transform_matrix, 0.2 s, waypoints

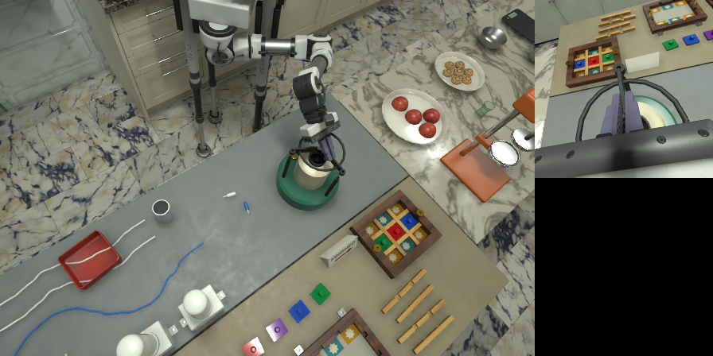R 634 431 260, 52 54 -66, 71 -70 0, 6. Base. Camera 1159 233 1104, -44 2 -90, -15 98 10
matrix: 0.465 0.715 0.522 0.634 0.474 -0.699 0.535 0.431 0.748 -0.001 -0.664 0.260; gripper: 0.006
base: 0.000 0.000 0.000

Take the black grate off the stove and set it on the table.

matrix: 0.383 0.819 0.428 0.595 0.544 -0.574 0.612 0.486 0.747 -0.002 -0.665 0.280; gripper: 0.000
base: 0.000 0.000 -0.001
